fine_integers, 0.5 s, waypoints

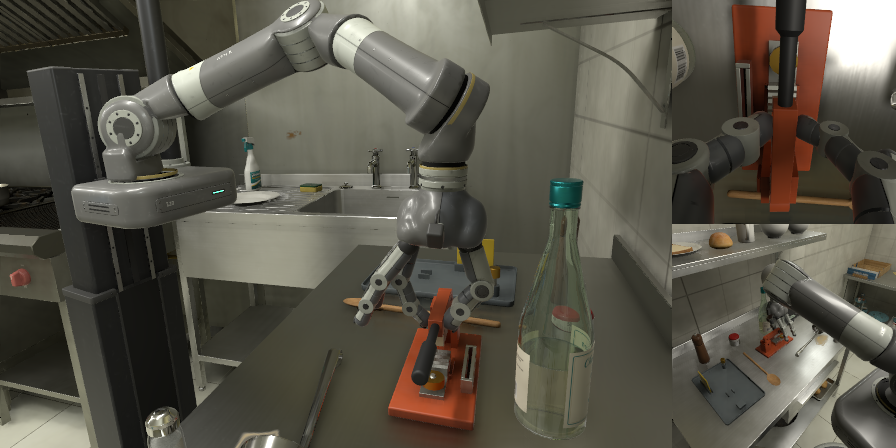R 703 -32 108, -3 -1 -100, -98 -22 3, 12, tips 0 -19 175, 30 98 175, 0 17 178, -30 95 176. Camera 902 -577 389, -53 81 -25, 84 53 -5
70324,-3235,10790,24281,-19453,-243,1212,0,-1889,17501,3034,9825,17524,0,1653,17768,-3034,9510,17590

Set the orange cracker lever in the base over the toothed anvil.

70319,-3211,9611,24285,-19458,-233,0,0,568,16278,3034,9845,17522,0,-2357,15469,-3034,9486,17600
